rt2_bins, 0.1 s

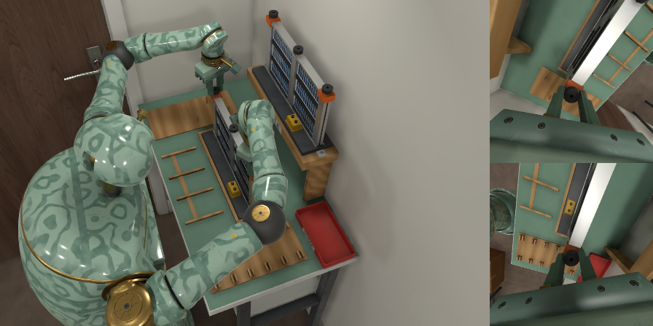R 462 116 218, 0 -1 -100, 82 57 0, 27. L 447 454 217, 0 0 -100, -93 -37 0, 27. Base. Camera 176 -625 1259, 20 58 -79, 95 -32 1

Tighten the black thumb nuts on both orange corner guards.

0 128 128 128 128 128 91 255 128 128 128 128 128 88 255 128 128 128
